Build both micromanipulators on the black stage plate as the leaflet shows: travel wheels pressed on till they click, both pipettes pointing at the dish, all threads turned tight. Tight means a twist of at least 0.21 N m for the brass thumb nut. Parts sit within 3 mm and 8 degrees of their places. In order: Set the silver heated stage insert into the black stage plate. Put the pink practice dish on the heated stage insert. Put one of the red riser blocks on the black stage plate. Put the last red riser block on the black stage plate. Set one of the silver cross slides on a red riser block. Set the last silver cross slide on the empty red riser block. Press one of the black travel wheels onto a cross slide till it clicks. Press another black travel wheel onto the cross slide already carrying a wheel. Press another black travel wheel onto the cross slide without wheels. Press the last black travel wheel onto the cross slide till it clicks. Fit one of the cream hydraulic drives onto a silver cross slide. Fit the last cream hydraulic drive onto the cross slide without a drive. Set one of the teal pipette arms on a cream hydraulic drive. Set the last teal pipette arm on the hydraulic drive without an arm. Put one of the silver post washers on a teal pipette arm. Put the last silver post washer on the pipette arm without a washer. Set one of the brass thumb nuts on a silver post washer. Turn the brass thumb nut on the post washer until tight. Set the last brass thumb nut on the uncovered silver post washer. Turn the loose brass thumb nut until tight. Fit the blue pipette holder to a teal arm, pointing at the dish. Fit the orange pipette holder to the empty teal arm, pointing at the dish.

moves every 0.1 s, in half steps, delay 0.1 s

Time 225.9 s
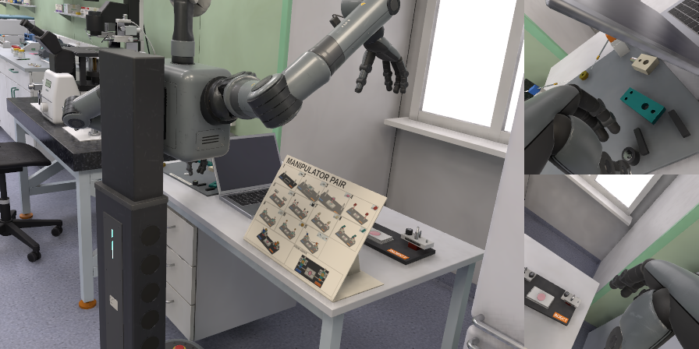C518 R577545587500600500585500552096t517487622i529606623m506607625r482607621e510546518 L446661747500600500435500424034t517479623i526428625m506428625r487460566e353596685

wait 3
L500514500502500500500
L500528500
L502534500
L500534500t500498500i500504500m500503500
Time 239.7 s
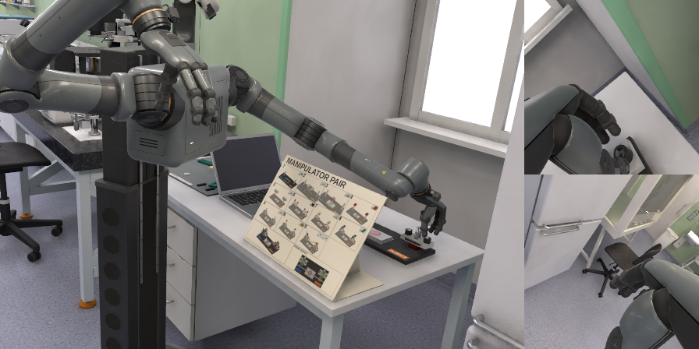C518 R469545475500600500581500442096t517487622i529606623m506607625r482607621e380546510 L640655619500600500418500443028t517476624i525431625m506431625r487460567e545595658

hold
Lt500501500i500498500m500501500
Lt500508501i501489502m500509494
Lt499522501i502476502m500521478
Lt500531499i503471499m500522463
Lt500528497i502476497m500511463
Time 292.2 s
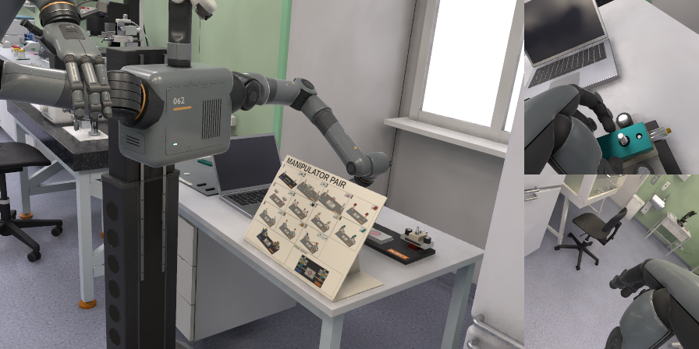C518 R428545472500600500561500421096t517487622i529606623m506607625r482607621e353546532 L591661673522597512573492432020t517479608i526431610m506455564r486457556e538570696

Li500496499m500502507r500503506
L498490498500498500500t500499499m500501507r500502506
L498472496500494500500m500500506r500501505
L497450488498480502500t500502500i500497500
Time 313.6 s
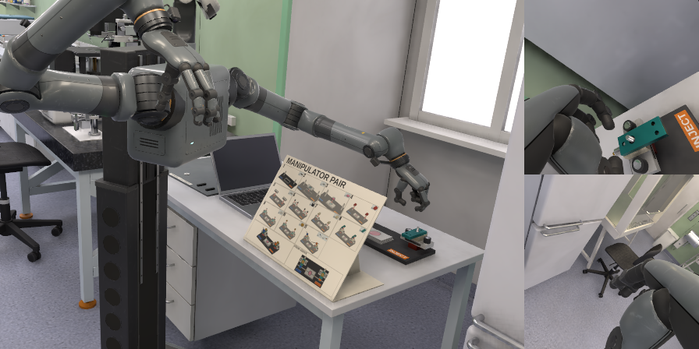C518 R470545475500600500582500442096t517487622i529606623m506607625r482607621e380546510 L622634638508599509421501561018t517478607i526430609m506456575r487460567e528584704

L436430590499488504500i500499500
L447448574500490502500
L459464555500492502500
L467472547499494504500e460416527
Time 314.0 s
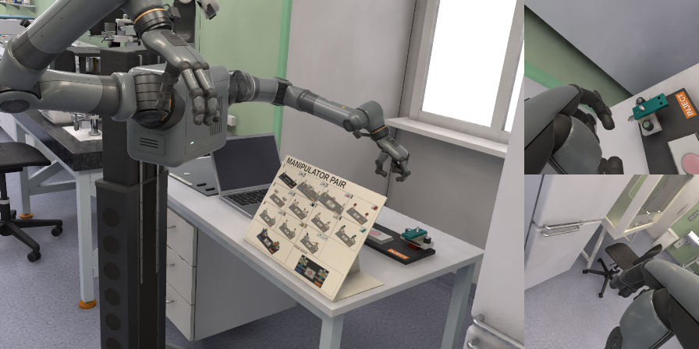C518 R470545475500600500582500442096t517487622i529606623m506607625r482607621e380546510 L611623652507599509417501556020t517479607i526429609m506456575r487460567e516566718

L467472545499494504500e459416521
L463474544500494502500e451468523
L458474549500492502500e440536529
L459472557500492502500e434574528
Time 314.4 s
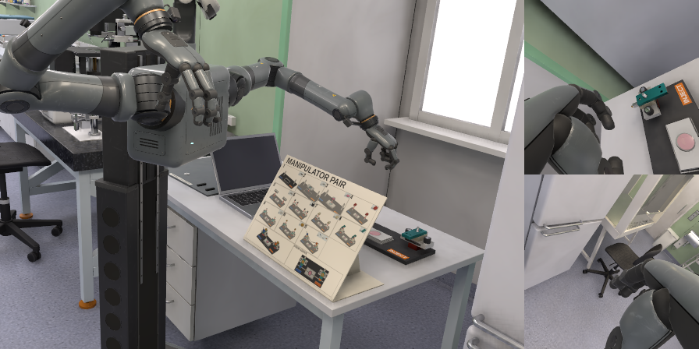C518 R470545475500600501582500442096t517487622i529606623m506607625r482607621e380546510 L602616663506599508414500551020t518479607i526429609m506456575r487460567e505560723

L457470567500490502500e428570523
L444466581500488502500
L431460595500484502500
L422458603500484502500
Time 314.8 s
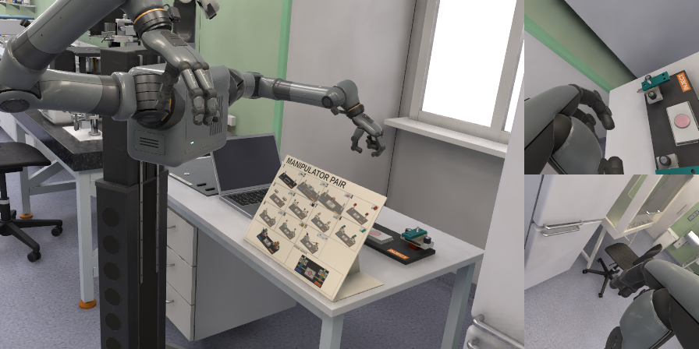C518 R470545475500600500582500442096t517487622i529606623m506607625r482607621e380546510 L593610678505600508410501544020t518479607i526429609m506456575r487460567e487574727

L419462605500484502500
L420466603499482504500e407528495
L420470603499482504500e410522489
L418472602499482504500e423540477
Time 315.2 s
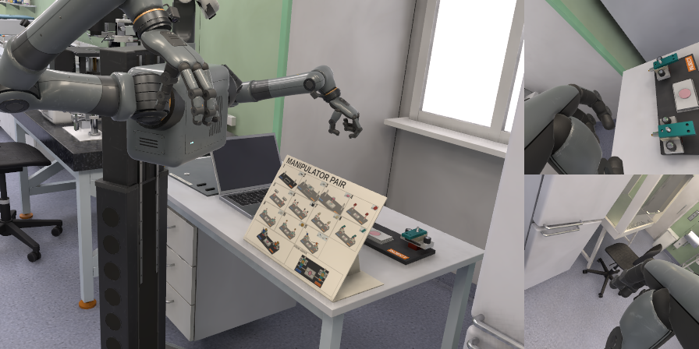C518 R470545475500600500582500442096t517487622i529606623m506607625r482607621e380546510 L573601703503600507405501531020t518479607i526429609m506456575r487460567e466581726

L414474600498482502500e433550469
L412480599498482502500e439548466
L408484599497482504500e454550465
L406488596497482504500e456538465
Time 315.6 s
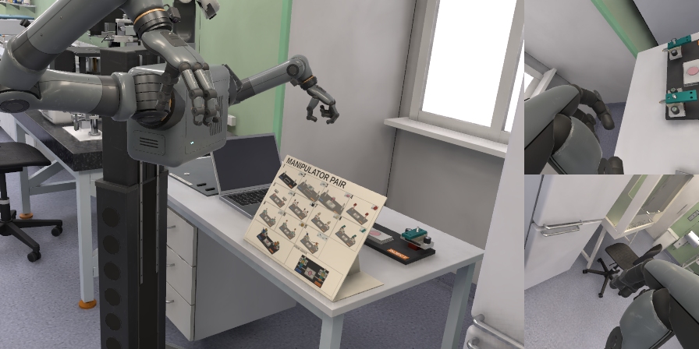C518 R470545475500600500582500442096t517487622i529606623m506607625r482607621e380546510 L554595724502600506402501518020t518479607i526429609m506456575r487460567e453592719

L403494594497482504500
L399498591498482502500
L396504588498482502500
L395508584498484502500
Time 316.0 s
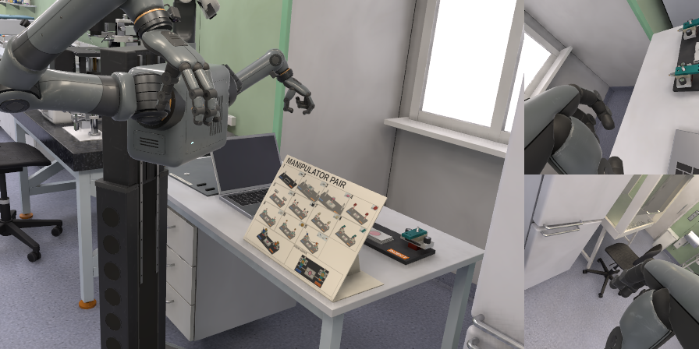C518 R470545475500600500582500442096t517487622i529606623m506607625r482607621e380546510 L535594742501600505400501506020t518479607i526429609m506456575r487460567e441595712

L393512580498484502500
L393520573498484502500
L389526571500484502500e468512465
L386532564500484502500e486526467
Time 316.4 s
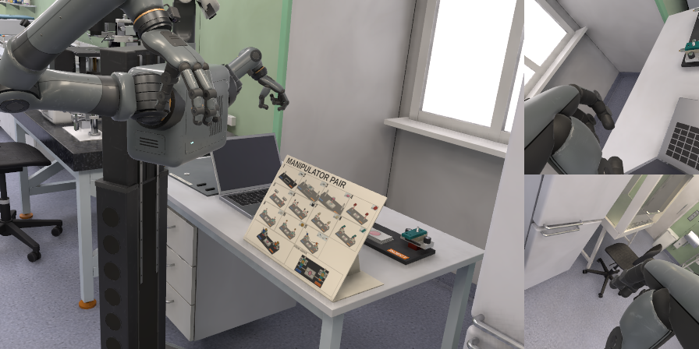C518 R470545475500600500582500442096t517487622i529606623m506607625r482607621e380546510 L511598758500600503400501494020t518479607i526429609m506456575r487460567e433597704

L385538558498486502500e486524467
L386546552498486502500
L388552546498486500500
L389558540500486500500
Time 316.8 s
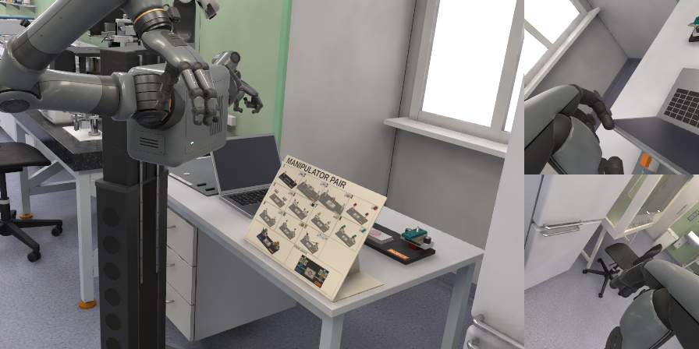C518 R470545475500600500582500442096t517487622i529606623m506607625r482607621e380546510 L483608772500600501402500482020t518479607i526429609m506456575r487460567e429601697

L390564534500488500500
L393572529500490502500e497518475
L396578523500490502500e508528479
L401586516500492502500e504520480
